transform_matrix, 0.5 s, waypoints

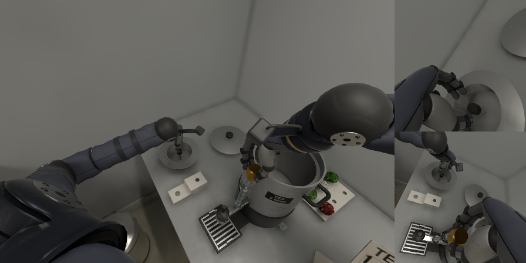R 372 42 338, -21 -5 -98, 69 70 -18, 23, tips 15 27 124, 23 63 126, 5 66 125, -10 43 56, -22 42 51. L 501 351 110, 0 0 -100, -86 -51 0, 33, tips 15 -23 125, 24 -71 126, 6 -71 125, -10 -40 66, -21 -39 59. Base. Camera 120 42 682, 61 35 -71, 50 -87 0
right matrix: -0.694 0.690 -0.206 0.372 0.712 0.701 -0.049 0.042 0.110 -0.181 -0.977 0.338; gripper: 0.023; thumb: 0.015 0.027 0.124; index: 0.023 0.063 0.126; middle: 0.005 0.066 0.125; ring: -0.010 0.043 0.056; little: -0.022 0.042 0.051
left matrix: 0.507 -0.862 0.002 0.501 -0.862 -0.507 -0.001 0.351 0.001 -0.001 -1.000 0.110; gripper: 0.033; thumb: 0.015 -0.023 0.125; index: 0.024 -0.071 0.126; middle: 0.006 -0.071 0.125; ring: -0.010 -0.040 0.066; little: -0.021 -0.039 0.059
base: 0.000 0.000 0.000

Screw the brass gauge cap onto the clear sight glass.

right matrix: -0.705 0.680 -0.203 0.373 0.699 0.714 -0.038 0.045 0.119 -0.169 -0.978 0.319; gripper: 0.008; thumb: 0.014 0.039 0.121; index: 0.023 0.058 0.123; middle: 0.005 0.058 0.122; ring: -0.010 0.044 0.055; little: -0.021 0.042 0.051
left matrix: 0.506 -0.863 -0.001 0.500 -0.863 -0.506 0.003 0.351 -0.003 0.000 -1.000 0.106; thumb: 0.014 -0.022 0.124; index: 0.024 -0.072 0.126; little: -0.021 -0.039 0.058
